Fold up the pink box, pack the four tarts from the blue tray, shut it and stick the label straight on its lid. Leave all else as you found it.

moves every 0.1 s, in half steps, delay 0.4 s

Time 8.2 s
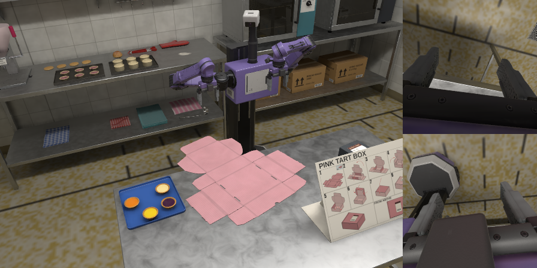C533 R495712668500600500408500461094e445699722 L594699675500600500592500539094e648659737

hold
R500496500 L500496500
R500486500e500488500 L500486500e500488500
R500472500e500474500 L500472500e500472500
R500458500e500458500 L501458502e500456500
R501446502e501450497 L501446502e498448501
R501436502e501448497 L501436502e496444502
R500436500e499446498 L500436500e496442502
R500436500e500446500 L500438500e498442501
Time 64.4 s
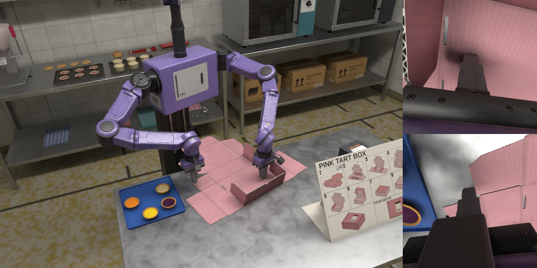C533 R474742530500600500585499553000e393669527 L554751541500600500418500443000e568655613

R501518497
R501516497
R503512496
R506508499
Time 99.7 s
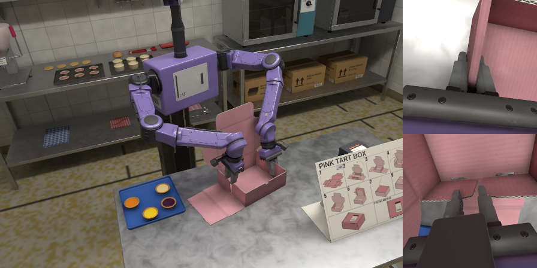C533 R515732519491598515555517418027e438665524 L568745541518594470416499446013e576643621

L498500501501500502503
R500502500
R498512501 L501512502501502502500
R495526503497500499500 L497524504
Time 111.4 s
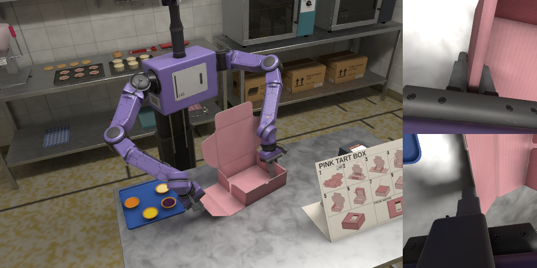C533 R484741487535591522577458549000e402676526 L567749543516596476416501446013e575646620

R535510519
hold
R515508504501500502500
R509508500
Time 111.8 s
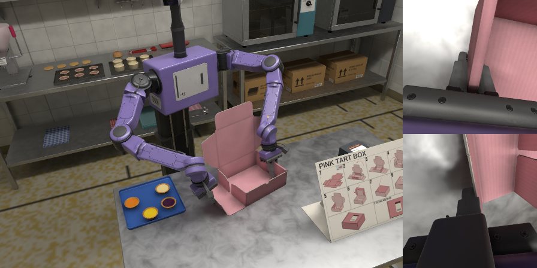C533 R496738495522597513581474553000e411675524 L568749543515596476416500446013e575645620

hold
R505506497
R507516497506498493500 L509526491
R511534495515496480500 L512524492
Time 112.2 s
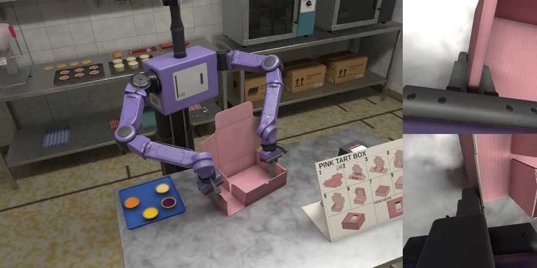C533 R498738497519597512582477553000e413675524 L568749543515596476416500446013e575645620

R510550493521496470500 L512522492
R505562491527498463500
R500556491524500466500e488542521
R499540494518500472500
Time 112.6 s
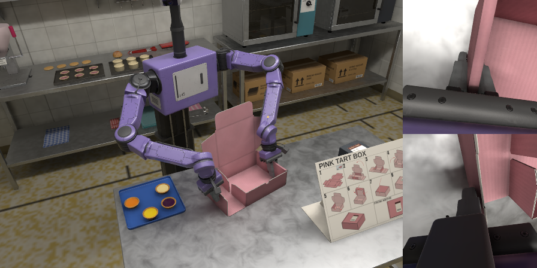C533 R499739497521597513581475553000e412676524 L568749543515596476416500446013e575646620

R503518496511500481500
R506498499
R512478503
R520456508
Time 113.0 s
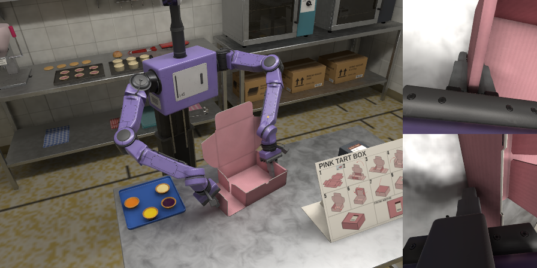C533 R499747496537589525574455550000e410680527 L568749543515596475416500446013e575645620

R529440515
R542430522e505482491
R551432529504498498500
R555444532505498496500
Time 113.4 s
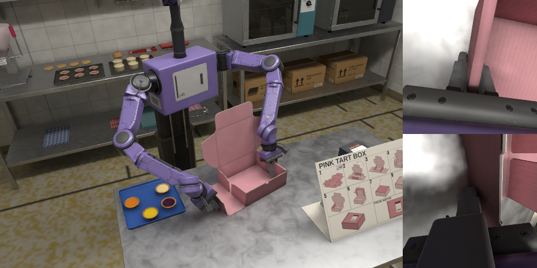C533 R498747496544585529570447548000e409682528 L568749543516596475416500446013e575645620

R554458530507500492515
R551474529508500489500
R551488529509500487519
R549498528510500484500
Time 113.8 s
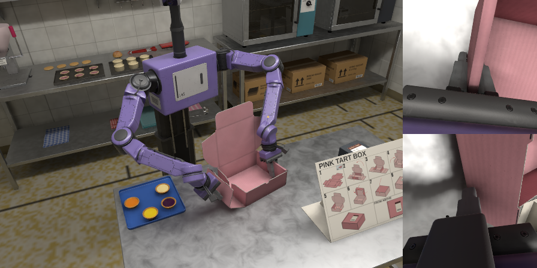C533 R504734500545584530570446547000e410678526 L568749543515596475416500446013e575645620

R548506526509500487517
R548508526e524520509
R542508522
hold
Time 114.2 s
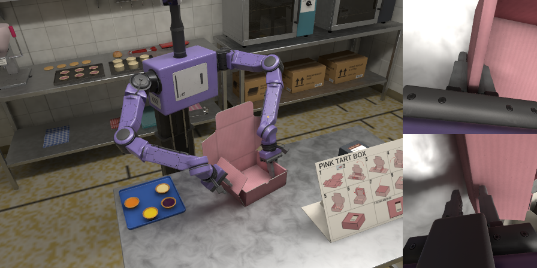C533 R511730504549581533567441545033e412679526 L568749543515596475416500446013e575645620

R513506505
R506506499
hold
hold
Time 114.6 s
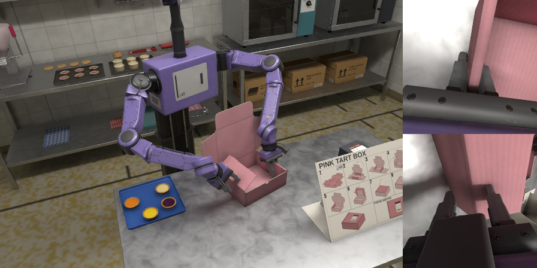C533 R519730510554576536563435543050e416682527 L568749543515596475416500446013e575645620

hold
hold
R514510502496498506500
R525516506493498512510
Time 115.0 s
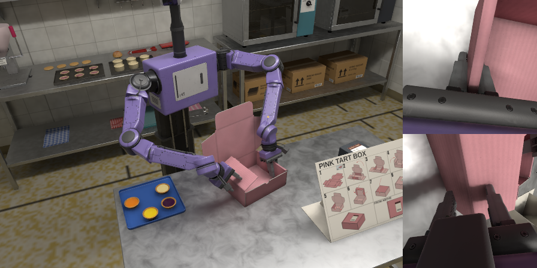C533 R520730510554576536563435543050e416682527 L568749543515596475416500446013e575645620

R528522509486498522500
R527528509481500531510
R520528506476500538500
R515528504472500540500e557478495
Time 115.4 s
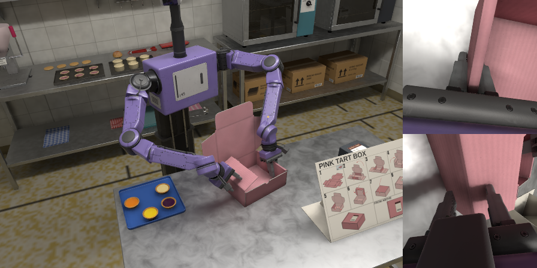C533 R520730510553577536563436543050e416682527 L568749543515596475416500446013e575645620

R511530499471500541500e559480498
R507532497471500542500e563482503
R502532495471500542500e567482506
R498532492471500542489
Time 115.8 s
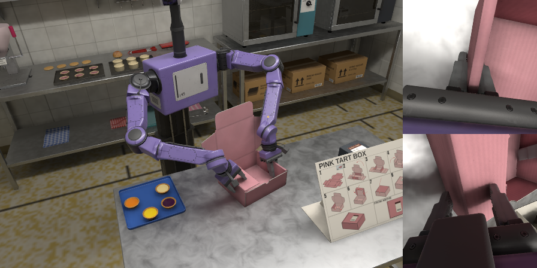C533 R524734512541587528572451549062e424679526 L568749543515596475416500446013e575645620

R496536491471500532500
R495538489472502520492
R495536489475502508500
R495530489479500497492 L512520492493502494517
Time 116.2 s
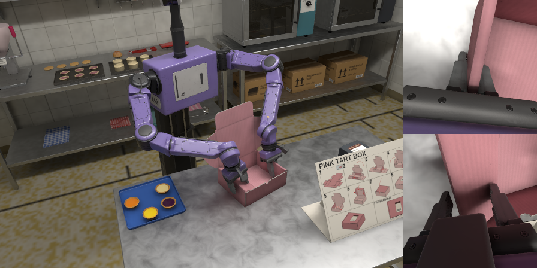C533 R524738513519597513580477555062e434676526 L568749543515596475416500446013e575645620

R492520488480500490500 L512508492
R493514490481500487490 L512498492
R490508489481500489491e462510494 L512496492
R492502493481498489490 L508494494495500498500
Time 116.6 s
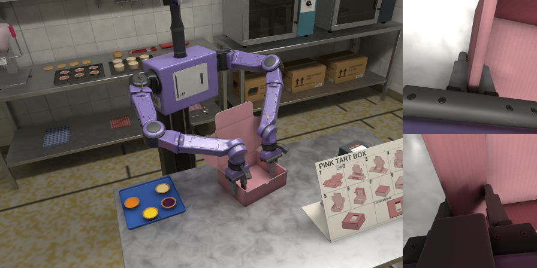C533 R523743512505600496582498557045e440674527 L568749543516596475416500446013e575645620

R490500494479500488490 L503476496501500502500
R491496495478498486490 L499450498510498506500
R494500496484500490500 L497414499519496511500e504470509
R495508498491500495492 L496392502526496517500
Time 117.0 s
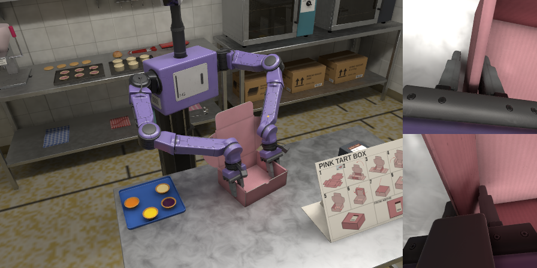C533 R522745511512598484583499556029e434675526 L569748542517595474415500447030e575644621

R497518499 L503382507530494521500
R500522500 L510392513527490520500
L510428511520492515500
R500500500500500500503 L497532495493504494500e501512497
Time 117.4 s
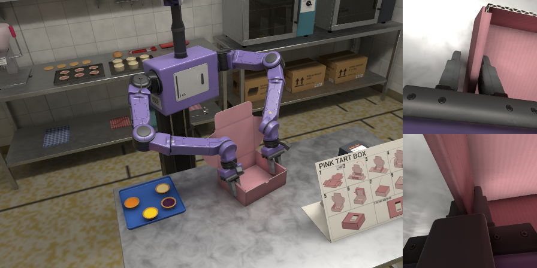C533 R521745510519595474583499556015e428675525 L569741542514597478416500446030e576641622

hold
R503498496
hold
hold
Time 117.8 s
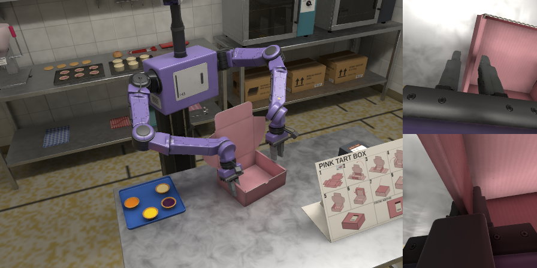C533 R520745509519594472583499556013e428675525 L570722544505600493419499442030e576634624

R495512503498498501497 L513472518507486506500
R493526503498498501509 L526448532512474512500
R492530502498498501500 L538428542518464514500
R493534499 L545426547518460516500
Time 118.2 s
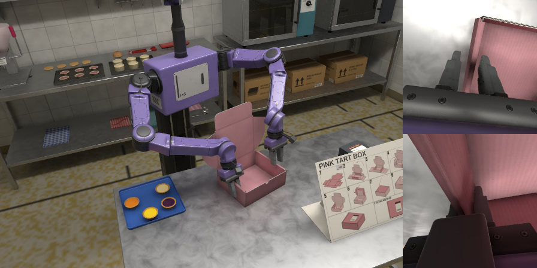C533 R521745509519594473583499556016e428675525 L569730542509599487417500444030e576637623

R493534499 L561434553512452512500
R493536499 L580446562508446507500e525474561
R495536498 L594458566504440503500
R495534498497498499492 L601462567503438501500
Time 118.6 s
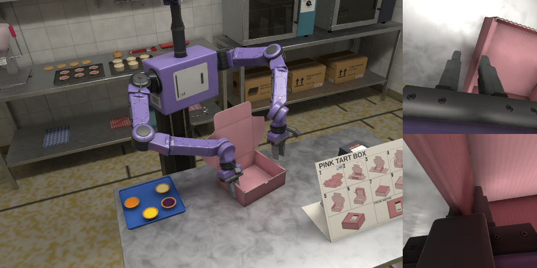C533 R520747509520594472583499556017e428676525 L573723547505600493424499435030e578633626

R496532497495498498492 L602462569503436501500
R496528495495498498493 L597462565503438501500
R496518495495498498493e491512504 L583468554503448501500
R496506497495498498494 L564476542503460501500
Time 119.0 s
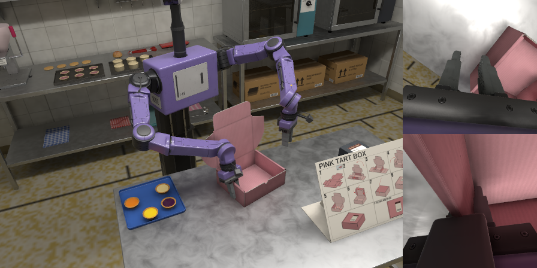C533 R520748510518595474583500556016e428676525 L584712557501600499447499415030e581628635

R496504497 L540486523502476499500
hold
L504496503500496500500
R498504496
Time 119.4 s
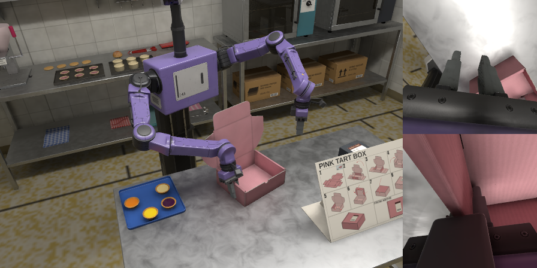C533 R520748510518595474582500557012e428676525 L601706569500600499480499402030e584624646

hold
hold
hold
hold
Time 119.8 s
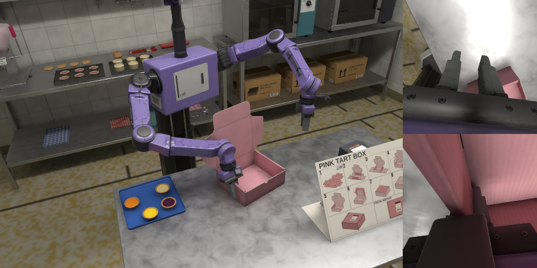C533 R520748510518595474582500557012e428676525 L606704572500600500491500400030e584623649

L497500499
L496498502
hold
hold
hold
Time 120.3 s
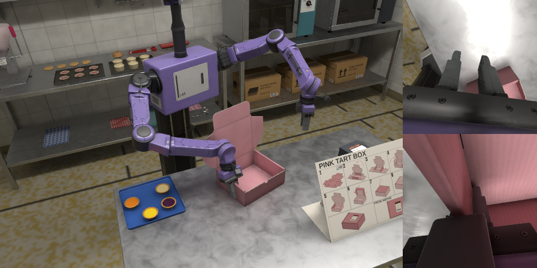C533 R520748510518595474582500557012e428676525 L606704572500600500491500400030e584623649

hold
R498506496496500497507
R498512496
R497518495
R497522495
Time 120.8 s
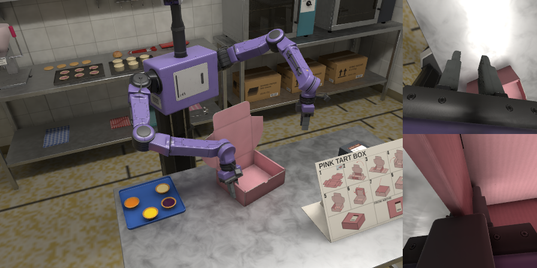C533 R520748510518595474582500557012e428676525 L605704573500600500491500400030e584623650

R496528495
R495532494
R495534494
R495536494
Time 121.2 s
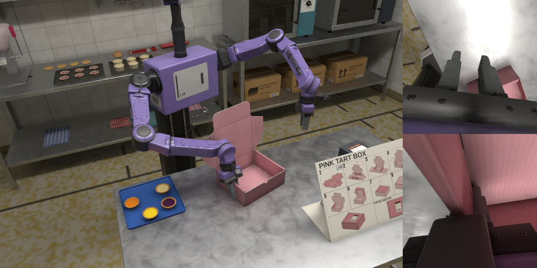C533 R519748510518595474582500557013e428676525 L605704573500600500491500400030e584623650

R494538492
hold
R495536494495498498507
R495536494
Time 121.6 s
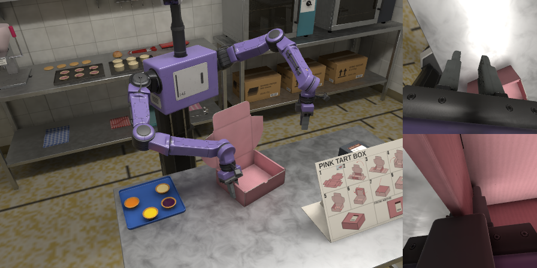C533 R519748510518595474582499557013e428676525 L605703573500600499491499400030e584623649

R495538494495498498510
R495536494495498498504
R494530492
R496526491
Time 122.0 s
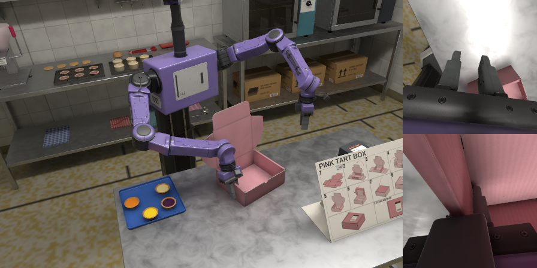C533 R519748510518595474583499556013e428676525 L605704573500600499491499400030e584623649

hold
R496528491
R496532491
R496536491
R496536491491500495497
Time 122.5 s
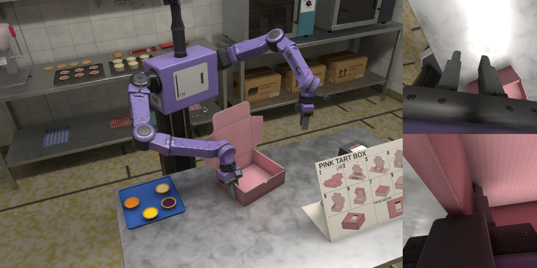C533 R519749510517595475582500557017e428676525 L605704573500600500491500400030e584623650

hold
R496536491491500495497
hold
hold
hold
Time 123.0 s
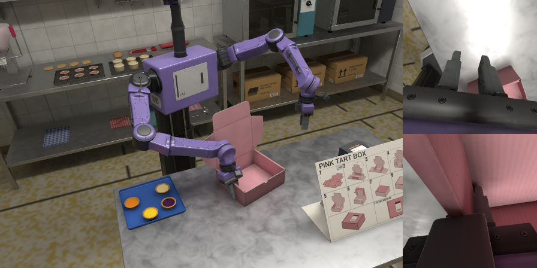C533 R519749510517595476582499557014e429676525 L605703573500600499491499400030e584623650

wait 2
R496528491491500495496 L499498503502488499500e502500513
R498520492 L495494513502476499500
R498510492 L488488526500460500500
R499502494 L484482536500450500500
R492500497491508495500 L483480543501444502500
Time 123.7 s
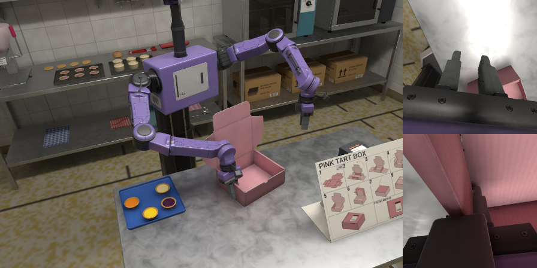C533 R519749510517595476582499557013e429676525 L605703573500600500491500400030e584623649

R483500506494518496500 L482480546501442502500
R471504518497532499500 L482480546503442501500
R464506532503544501500e490508502 L481480549503442501500
R459506548506560504500e495510504 L483480548503442501500e491480546
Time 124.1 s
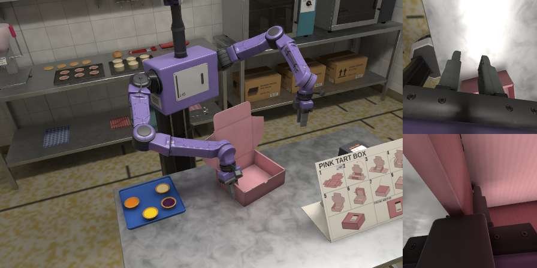C533 R519749510517595475583500556013e428676525 L603701578501600499515499401030e584621655

R456504561508570503500e495510504 L483480548501444502500
R458502571512578503500e504506503 L487484542501452502500
R464502577514580502500e508504503 L489486532500462500500
R473502579518580500500e513506505 L493492519502476499500
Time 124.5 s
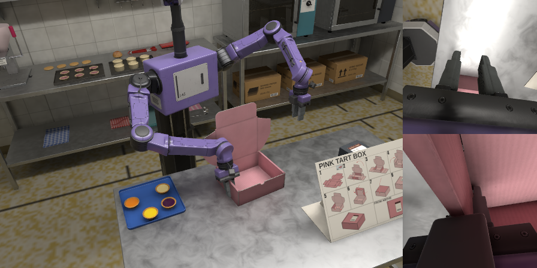C533 R514749513512596473592500539013e426675525 L600698586500600500548500412030e583616663

R481504582517580499500e516506506
R493504583518580496500e519508507
R503506585517580494500e521508508
R515506584518582491500e527510509 L500502500
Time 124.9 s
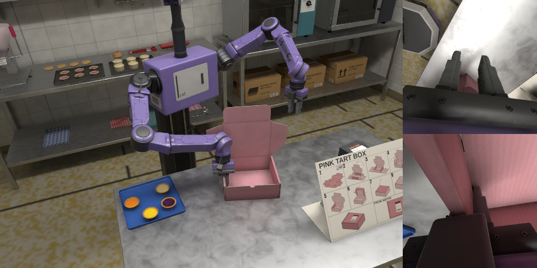C533 R507748525499597476600499494013e427676525 L598695593500600500570500428030e581614670

R524504579517582490500e529510510
R535504574516582488500e530512512
R543504568513580485500e529514515
R553504561510580484500e532514516
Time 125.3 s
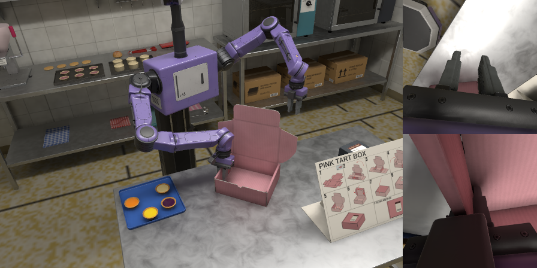C533 R506749538492599485586499450014e430677526 L597694593500600501572500430030e581613671

R559502554509582482500e533514518
R568502545507582483500e535514519
R573502536507582481500e536514520
R576504526502580481500e540512523
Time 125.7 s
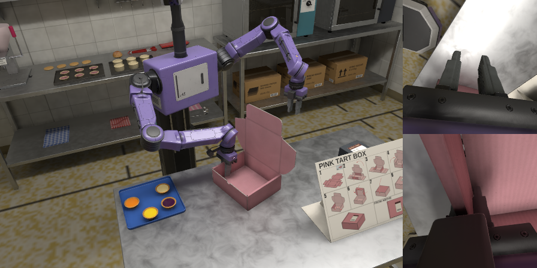C533 R513749551494600496548499412014e438679529 L597694593500600501572500430030e581613671

R578504516502580481500e541510525
R580504506499580485500e547506529
R580504495499582489500e553502532
R579502485499582494500e560498538
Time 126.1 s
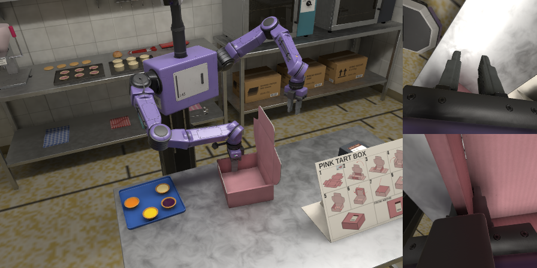C533 R525749558501600500502500400014e445680532 L597694593500600501572500430030e581613671

R577502475501580497500e564492541
R566502471502572499500e558490539
R554500470503562501500e550490536
R541500474502548499500
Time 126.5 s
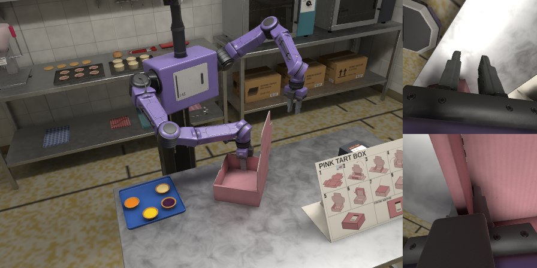C533 R536749558505600498461500408013e452681536 L597694593500600501572500430030e581613671

R529498477502536499500
R515498486500522500500
hold
L498500501
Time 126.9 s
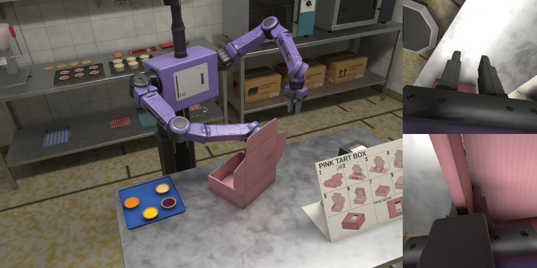C533 R547749553502600498428500431013e463679543 L598695593500600501572500430030e581613671

hold
hold
hold
hold
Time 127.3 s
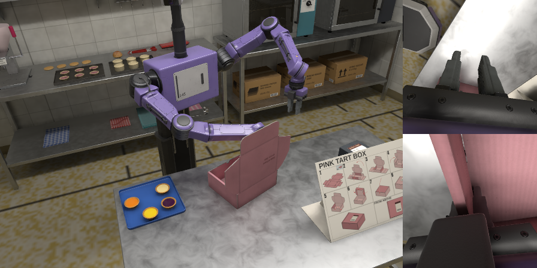C533 R550749551502600498419500441013e466678546 L597694593500600501572500430030e581613671

R498498501
R495496503
L501498502
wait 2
L498500501
hold
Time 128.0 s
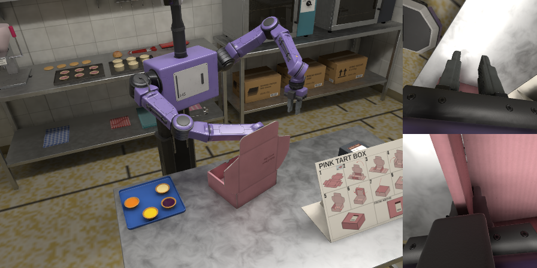C533 R549749551502600498419500441013e466678546 L597695593500600501572500430030e581613671

hold
R498498501498500501490 L496500478500502500508
R498496501500500500524 L490500451500504500500
L483500422500508500500
R499494498 L477500400498510501500
R499472498500498500500 L476502389498510501500
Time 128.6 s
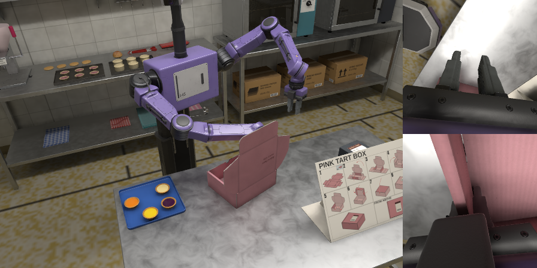C533 R549749551502600498419500441013e466678545 L597694594500600501572500430030e581613670

R499444498500494500500e495480485 L475502386498510501500
R499408498500490500500e493468477 L475500386498512501500
R495386498500486500500e493456470 L475500386498512501500
R474380483501484502500e475452457 L475500386497512499500
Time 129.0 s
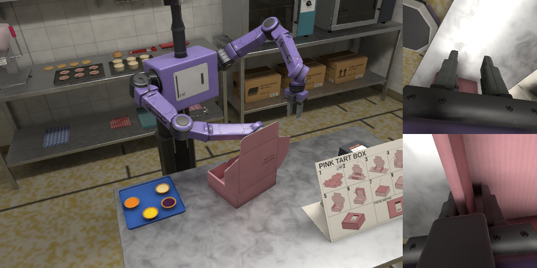C533 R549748551502600498419501441037e466677545 L595694580500600501569501427038e579611655

R449394467501482502500e454458445 L474500389497510499500
R420428447501482502500e428474437 L477500405497508499500
R400462434501484502500e404490437 L482500424497506499500
R388488427501484502500e393500442 L489500454497504499500
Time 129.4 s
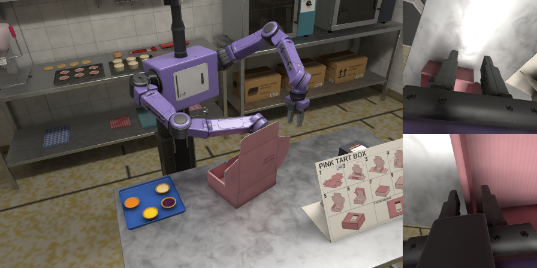C533 R549735551503600498422501437037e464673541 L591695563499600501564501423038e577613641

R383500425502484504500e386502450
R382502428502484504500e384504460
R383502425502486504500e382504470
R381504426501486502500e381502479
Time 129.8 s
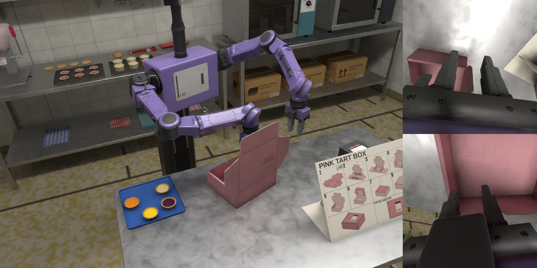C533 R538721543503600498429501429037e453668531 L588695547499600501560501420038e571618626

R381504426501486502540e383500487
R376504430501484502540e380496495
R373504438502484504532e384492502
R370504449502484504500e379488511
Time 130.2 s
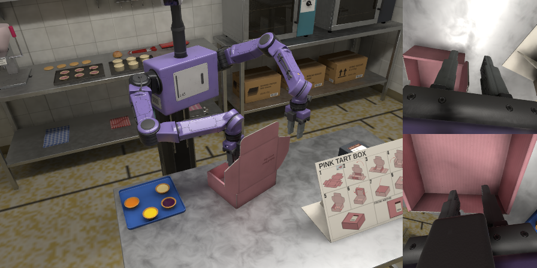C533 R516721529502600499437501423037e428669523 L587695544500600500559500420038e570619624

R367502457499486503500e376480519
R364502461499486503500e378476527
R363500463501486502500e378470536
R364502465501486502500e386468543
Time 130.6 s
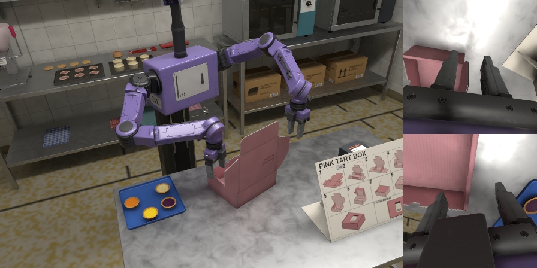C533 R497721518502600499443501418078e413668522 L587695544500600500559500420038e570619624

R366504466501486502500e393462549
R374522467501486502500e409464550
R387542472501486502500
R420560481
